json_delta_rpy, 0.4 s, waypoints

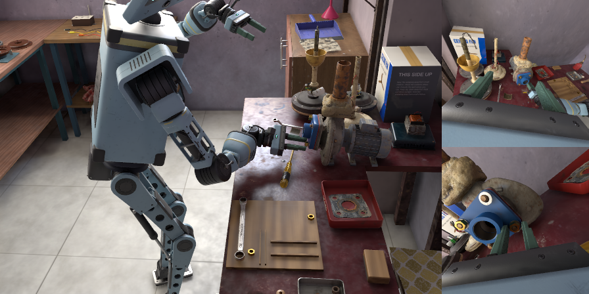R 566 -148 833, 91 -38 -15, -41 -82 -40, 27. L 491 167 1180, 64 -67 -39, -72 -69 0, 90. Base. Camera -49 -1456 1773, 18 82 -55, 97 -25 -6

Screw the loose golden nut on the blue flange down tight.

{"right": {"position": {"x": 0.4, "y": -0.6, "z": 0.1}, "rotation": {"roll": -47.8, "pitch": 20.9, "yaw": -0.8}}, "left": {"rotation": {"roll": -0.5, "pitch": -0.1, "yaw": -0.1}}, "base": {"forward": 0.1, "left": 0.2, "turn_left": 0.0}}
